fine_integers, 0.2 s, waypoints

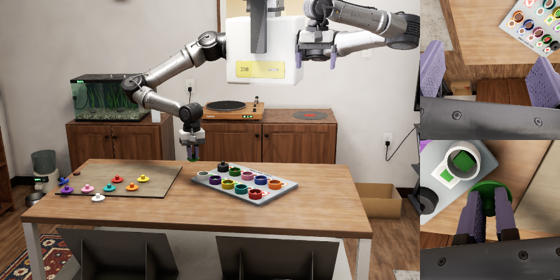R 342 -207 118, 0 0 -100, 59 -80 0, 15. L 448 280 502, 0 0 -100, 0 -100 0, 94. Base. Camera 1875 496 705, -88 -36 -30, -37 93 -3
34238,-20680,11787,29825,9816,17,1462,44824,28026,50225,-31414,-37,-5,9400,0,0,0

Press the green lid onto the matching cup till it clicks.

31330,-15583,11787,29829,9829,5,830,44824,28030,50230,-31419,-38,-10,9400,-3,-4,-1
